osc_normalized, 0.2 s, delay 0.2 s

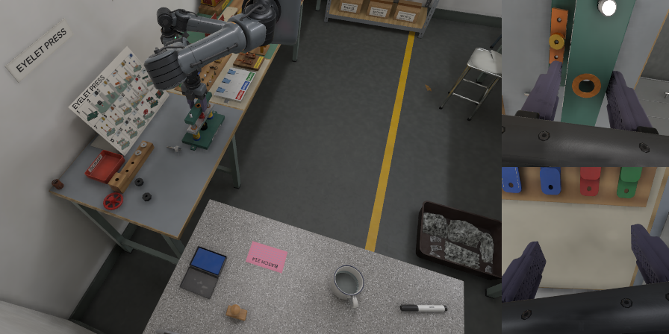R 516 -138 935, 0 0 -100, 0 100 0, 94. L 313 231 959, 0 0 -100, -97 24 0, 50. Base. Camera -63 1172 1919, 9 -55 -83, -99 -12 -4

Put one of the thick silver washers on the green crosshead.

[0.000, 0.000, 0.000, 0.000, 0.000, 0.000, -1.00, 0.008, 0.006, 0.134, 0.000, 0.000, 0.000, -0.06, 0.000, 0.000, 0.000]
